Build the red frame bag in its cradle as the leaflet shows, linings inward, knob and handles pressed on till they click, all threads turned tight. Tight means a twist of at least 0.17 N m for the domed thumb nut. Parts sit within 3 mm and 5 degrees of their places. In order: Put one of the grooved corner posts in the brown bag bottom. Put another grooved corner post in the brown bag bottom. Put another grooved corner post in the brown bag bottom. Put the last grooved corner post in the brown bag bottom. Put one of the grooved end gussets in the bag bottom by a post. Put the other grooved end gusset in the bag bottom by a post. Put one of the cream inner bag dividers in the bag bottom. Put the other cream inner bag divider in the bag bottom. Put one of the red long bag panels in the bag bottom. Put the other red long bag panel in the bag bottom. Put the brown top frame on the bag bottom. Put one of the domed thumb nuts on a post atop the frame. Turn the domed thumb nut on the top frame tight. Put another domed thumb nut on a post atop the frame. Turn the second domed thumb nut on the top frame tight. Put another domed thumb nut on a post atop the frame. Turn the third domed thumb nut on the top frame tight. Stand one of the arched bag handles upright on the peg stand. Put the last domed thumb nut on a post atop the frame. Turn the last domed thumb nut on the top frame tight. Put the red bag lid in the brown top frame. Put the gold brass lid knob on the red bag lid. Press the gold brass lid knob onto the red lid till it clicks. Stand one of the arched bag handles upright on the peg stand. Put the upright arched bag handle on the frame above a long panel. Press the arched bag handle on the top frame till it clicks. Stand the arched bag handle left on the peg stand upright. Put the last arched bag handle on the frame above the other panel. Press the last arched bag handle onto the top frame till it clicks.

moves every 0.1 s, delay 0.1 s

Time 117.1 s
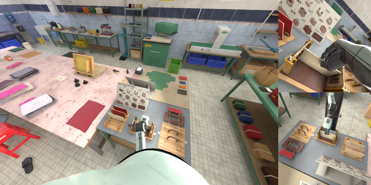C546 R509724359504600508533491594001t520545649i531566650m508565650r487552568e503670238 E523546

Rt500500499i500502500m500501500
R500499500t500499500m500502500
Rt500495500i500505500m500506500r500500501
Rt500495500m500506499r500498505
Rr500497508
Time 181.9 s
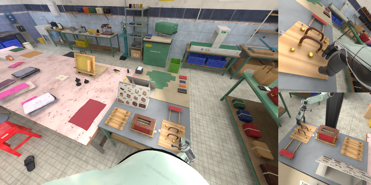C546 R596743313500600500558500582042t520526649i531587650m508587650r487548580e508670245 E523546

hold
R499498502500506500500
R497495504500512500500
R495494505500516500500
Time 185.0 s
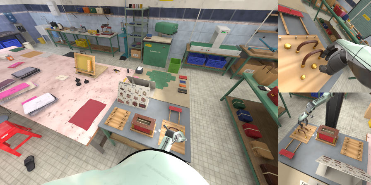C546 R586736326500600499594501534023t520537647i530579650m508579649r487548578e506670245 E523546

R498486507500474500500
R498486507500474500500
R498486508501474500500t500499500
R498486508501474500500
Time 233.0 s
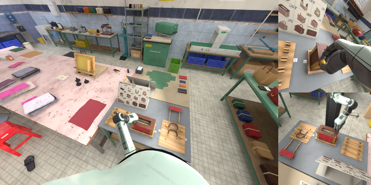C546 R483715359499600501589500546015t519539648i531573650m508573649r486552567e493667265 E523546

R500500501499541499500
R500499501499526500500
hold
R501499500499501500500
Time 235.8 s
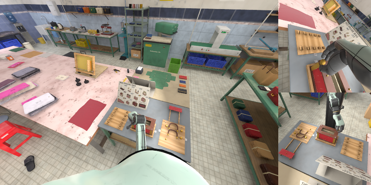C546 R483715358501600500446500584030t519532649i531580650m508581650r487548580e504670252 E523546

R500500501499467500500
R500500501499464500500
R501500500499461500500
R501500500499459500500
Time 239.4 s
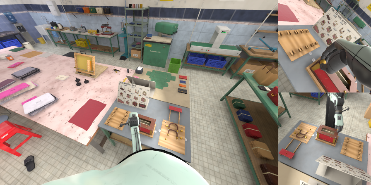C546 R483716359499600500505500600015t520538648i531572650m508573650r486551567e503670245 E523546

R500500500500529500500t501518495i498491497m499490496
R500499500500530500500t501518494i498491497
R500499500500532499500
R500500500500533499500
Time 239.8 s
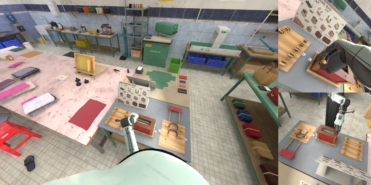C546 R483716359500600500548500587015t519539648i531572650m508573650r487552567e500670251 E523546

R500500500500535500500
R500499500499539500500
R501500500499542500500
R501500500499543500500t507518495m500489495
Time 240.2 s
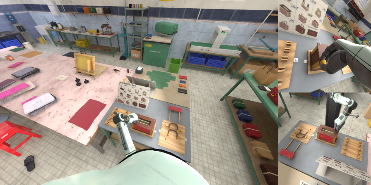C546 R483716359500600501588500548015t515538648i531571649m508574650r487552567e493667264 E523546

R500500500499542500500
R500499500499528500500
R500499499499510500500t510518495i498495498m499487494
hold
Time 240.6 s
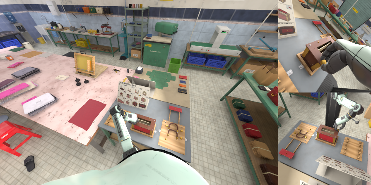C546 R483715358500600500600500500014t514539647i531570649m508574650r487552567e488663276 E523546

hold
R500498500t508514496i499494498m500490496
R500497500500498500500t502505499i500497499m500496499
R500497500500496500500t499500500i500499500m500501500
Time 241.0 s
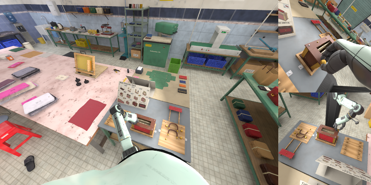C546 R483715359500600500600500501015t516539648i531571649m508574650r487552567e488663276 E523546

R500498500500492500500t499499500i499500500
R500498500501478500500i499501500m500501500
R500499499501463500500t500499500m500501500
R500500498500458500500t500498500i500503500m500503500
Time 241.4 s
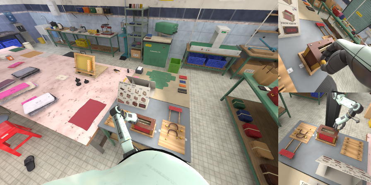C546 R483715359500600500597500526018t515537648i531572650m508576651r487552567e492667267 E523546

R501500499500458500500t501494500i500507500m500506499r500499503
R501501500501460500500t502495500i500508500m500505499r500498506
R500501500501463501500t503497500i500505500r500499507
R500500499501467501500m501500500r500499507
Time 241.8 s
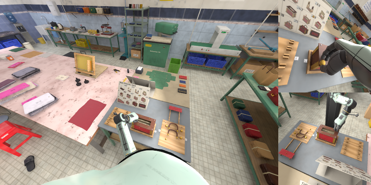C546 R483715359500600499563500578030t517532648i531580650m508581650r487550571e499670253 E523546

R500500499501480500500t502500500m500499500r500499506
Rr500498505
R500500500
hold
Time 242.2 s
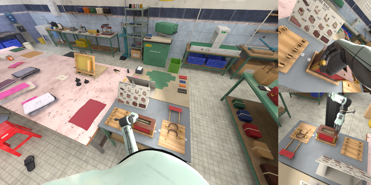C546 R483715359501600500542500591030t519532648i531580650m508581650r487548578e501670249 E523546

Ri500499500m500499500r500500501
R500501500t500504500i500496500m500495500
R500503500500501500500t500507500
R500502500500502500500t500508500i500496500m500495500
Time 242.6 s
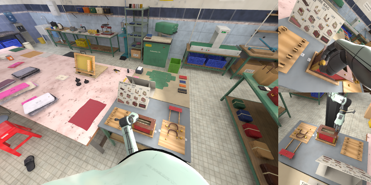C546 R483715359500600500543500590026t519533648i531578650m508578650r487548580e501670249 E523546

R500500500500502500500t500503500i500496500m500495500
R500500501500503500500t500497500i500496500
R500500501500507500500t501500500i500501500m500499500
R500501500500519500500t502511497i499498499m500497498r500500498
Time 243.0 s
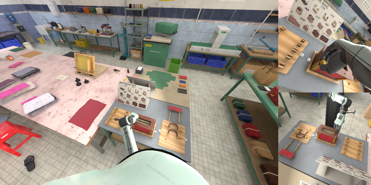C546 R483715359500600500547500588020t519535649i531573650m508574650r487548580e501670250 E523546

R500501500500530500500t502520495i499494498m500493496r500500496
R499500500500536500500t502521494i499492498m499491496
R499499502500539500500t503521493i499491497m499491496r500500496
R500499502499541500500t505522492i498490496m499489495r500500497
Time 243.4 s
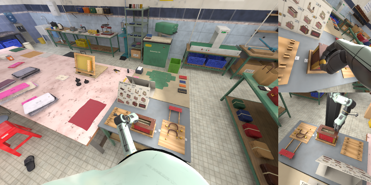C546 R483716359500600501582500558015t516539648i531573649m508574649r487548576e495668261 E523546

R501499501499543500500t508521493i498491497m500488495r500500497
R501499500499541499500t509523493i498491497m500486494r500501497
R500499500499525499500t511523493r500501497
hold
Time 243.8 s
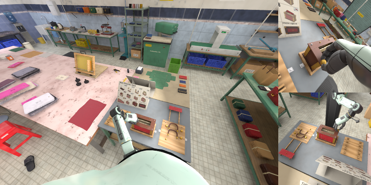C546 R483716359500600501600500502014t513540647i531571649m509574650r487549572e488663275 E523546

Rt513522493r500501497
R501499499
Rt509515496i498494498m499490496
R500500500t502505499i500498499m500497499r500500501
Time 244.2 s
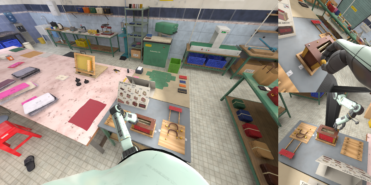C546 R483716359500600500600500501014t514540647i531572649m509574650r487550569e488663276 E523546

Rt499500500i500501500m500501500r500499502
Rt500499500
R500499499m500501500
Rt501499500i500501500m500501500
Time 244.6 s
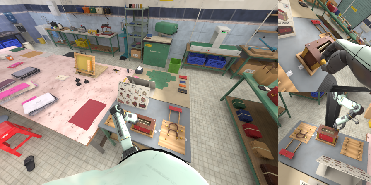C546 R483715359500600500600500500018t512537648i531574649m509576650r487549571e488663276 E523546

R500499500t501497500i500503500m500503500
Rt503493500i500508500m500506499r500500503
Rt505494501i499508501m500505500r500499506
Rt505496501i500505501r500499507
Rr500500505
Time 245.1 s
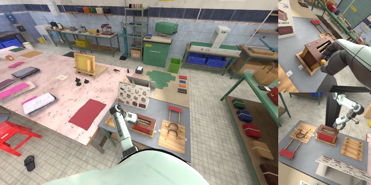C546 R483715359500600500600500500031t516531648i531581650m509582650r487548575e488663276 E523546

R500499500500499500500t502498500i500501500m499501500r500500503
R500497500500495500500t501495500i500505500m499505500r500500502
R500495500500490500500t501495500
R500494500500487500500
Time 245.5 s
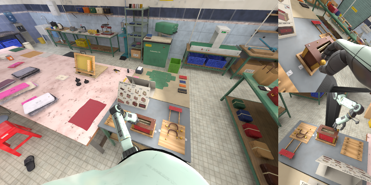C546 R483714359500600500600500505038t519528649i531584650m508585650r487548579e488664274 E523546

R500494500500486500500
R500495499500487500500
R500494500501487500500
R500494500501487500500
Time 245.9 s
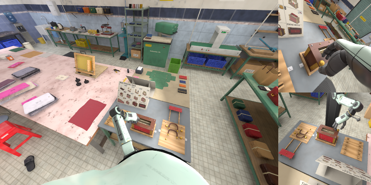C546 R483712359500600500597500526042t519526649i531587650m508587650r487548579e491666269 E523546

R501492500500487500500
R505486499500490500500
R512480497500492500500
R530481493500491500500
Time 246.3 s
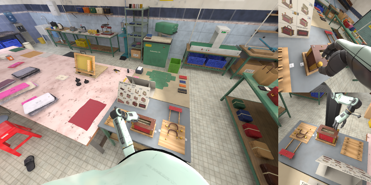C546 R484706359500600500591500542042t519526649i531587650m508587650r487548579e494667264 E523546

R548485490500488500500
R556491488500487500500
R558496487500487500500
R555500488501487500500
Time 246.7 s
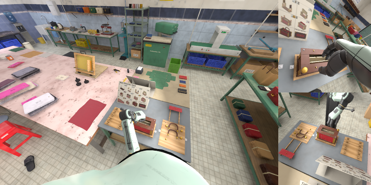C546 R505701354500600499581501558042t519526649i531587650m508587650r487548579e501670251 E523546

R551502489501488499500
R549503490500489499500
R547505490500489499500
R547507490501489499500
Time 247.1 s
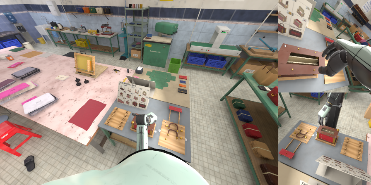C546 R528702349499600499569501573042t519526649i531587650m508587650r487548579e503670242 E523546

R546509490501489499500
R545511491501490499500
R545513491500490499500
R546515491500489500500
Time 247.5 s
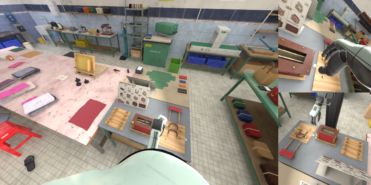C546 R548706345500600500555500583042t519526649i531587650m508587650r487548579e503670241 E523546

R547517490500489500500
R549520489500489499500
R551522489500488499500
R551524489500488499500
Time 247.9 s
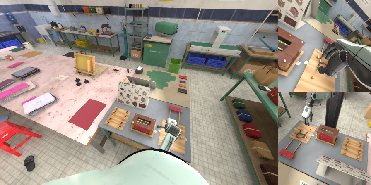C546 R569714340499600500539501592042t519526649i531587650m508587650r487548579e508670247 E523546

R552526490501488499500
R552527489500488499500
R550527489500488499500
R543527491500490499500
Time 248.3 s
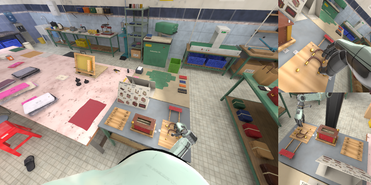C546 R592726335499600500521500598042t519526649i531587650m508587650r487548579e523667255 E523546

R536527492500491499500
R525527494500494499500
R514526497500497499500
R505521499
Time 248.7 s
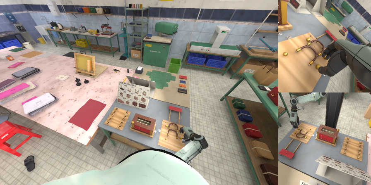C546 R606738332499600500510500600042t519526649i531587650m508587650r487548579e536663260 E523546

R501514500
R499507500
R499502500
hold
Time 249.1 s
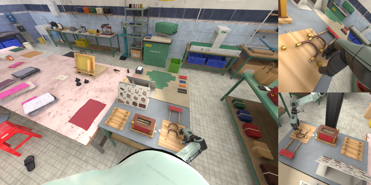C546 R607743332500600500509500600042t519526649i531587650m508587650r487548579e537663261 E523546

hold
hold
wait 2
R499507500t500504500i500496500m500496500
R499513500499500500500t500508500i500493500m500493500
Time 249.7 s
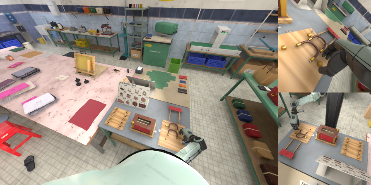C546 R607744332500600500509500600042t519526649i531587650m508587650r487548579e537663261 E523546

R499513500t500511500i500490500m500490500
R500510500t500512500i500489500m500489500
R500506500t500501499i500498499m500498499
Rt501506498i499496499m500496498r500500498
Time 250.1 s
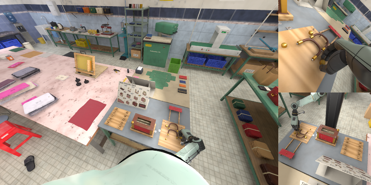C546 R606749332500600499509501600019t519537649i531575650m508576650r487548579e538662262 E523546

Rt500502499m500498499r500501500
Rt501508498i499494499m500494499r500501498
Rt501513497i499492498m500493498r500500496
Rt501515496r500500496
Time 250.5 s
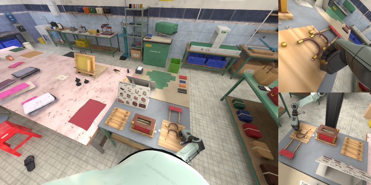C546 R606749332500600499509501600017t520538648i530574649m508574649r487549578e538662262 E523546

R500499499m500494498r500500497
R500494500r500500497
R499487501500499500500i499493498r500500497
R493476504500496500500t501513496r500501497
